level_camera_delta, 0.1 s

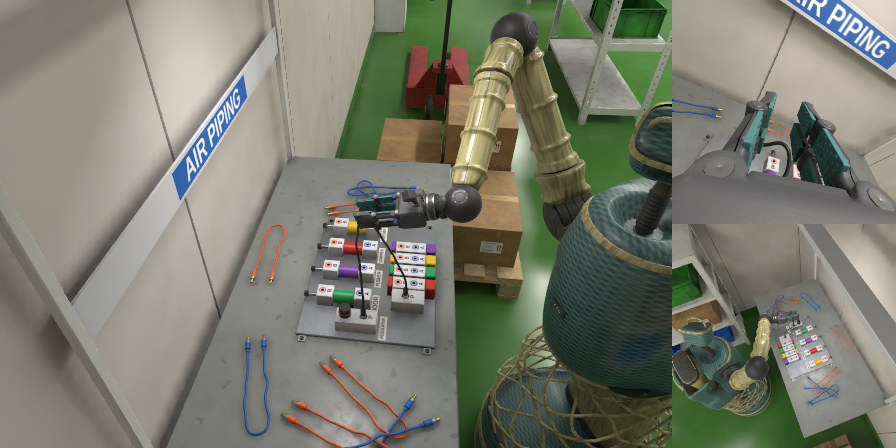R 38 756 941, -95 24 20, 16 -19 97, 30. Base. Camera 1078, -3 64 77, 100 4 0

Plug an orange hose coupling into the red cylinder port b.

R446496521505476496500 B500500500
